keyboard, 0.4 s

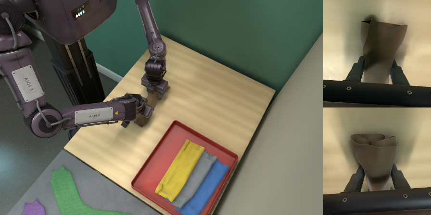R -53 1139 611, 18 93 33, -88 0 48, 50. L -8 1141 698, 0 100 0, 88 0 -48, 47. Base. Camera 1957, 2 88 48, 100 -2 0

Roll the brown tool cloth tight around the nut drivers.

R> x1 L> x1
